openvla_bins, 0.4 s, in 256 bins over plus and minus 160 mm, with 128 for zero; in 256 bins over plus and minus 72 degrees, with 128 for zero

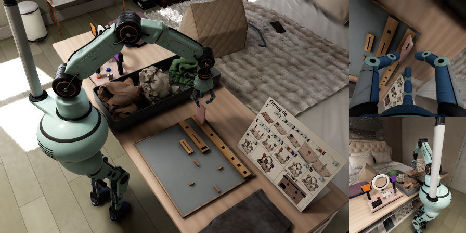R 134 -83 1583, 1 67 75, 85 -39 34, 38, tips 0 -27 147, 23 13 146, -23 14 146. Base. Camera 2098, -1 -67 -74

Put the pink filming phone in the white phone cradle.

128 134 133 128 128 127 54 128 132 128 125 127 128 130 126 128 128 128 128
